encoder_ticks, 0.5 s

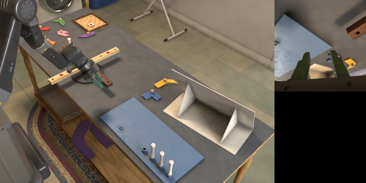R joints 69 50 100 -63 29 115, 133 -555 159, -31 -39 -87, 78 -63 0, 38. Torso joints 541. Camera -813 -10 1128, 56 -46 -69, -64 -77 0
2838,2612,3180,1336,2378,3358,38,541

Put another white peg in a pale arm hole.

2999,2611,3218,1257,2350,3411,38,541
